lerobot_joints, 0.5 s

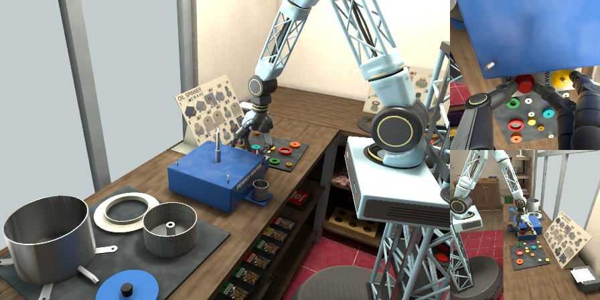R joints 24 27 -6 131 7 20 -6, 495 -237 97, 5 -3 -100, 87 -49 5, 27, tips 0 -26 176, 30 94 176, 0 24 178, -30 94 176. Torso joints 476. Base. Camera 375 1023 755, 17 -87 -46, -98 -20 1
{"j1.pos": 23.7, "j2.pos": 26.9, "j3.pos": -5.5, "j4.pos": 130.6, "j5.pos": 7.5, "j6.pos": 19.8, "j7.pos": -6.5, "grip.pos": 17, "thumb_x.pos": 0.0, "thumb_y.pos": -26.0, "thumb_z.pos": 176.0, "index_x.pos": 30.3, "index_y.pos": 94.5, "index_z.pos": 175.9, "middle_x.pos": 0.0, "middle_y.pos": 23.9, "middle_z.pos": 177.9, "ring_x.pos": -30.3, "ring_y.pos": 94.3, "ring_z.pos": 175.9, "t1.pos": 476.0, "forward.pos": 0.0, "left.pos": 0.0, "turn_left.pos": 0.0}

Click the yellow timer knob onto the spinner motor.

{"j1.pos": 23.0, "j2.pos": 24.4, "j3.pos": -6.3, "j4.pos": 130.4, "j5.pos": 6.9, "j6.pos": 22.4, "j7.pos": -5.9, "grip.pos": 26, "thumb_x.pos": 0.0, "thumb_y.pos": -33.0, "thumb_z.pos": 175.5, "index_x.pos": 30.3, "index_y.pos": 115.8, "index_z.pos": 163.9, "middle_x.pos": 0.0, "middle_y.pos": 30.5, "middle_z.pos": 177.6, "ring_x.pos": -30.3, "ring_y.pos": 115.7, "ring_z.pos": 163.9, "t1.pos": 475.9, "forward.pos": 0.0, "left.pos": 0.0, "turn_left.pos": 0.0}
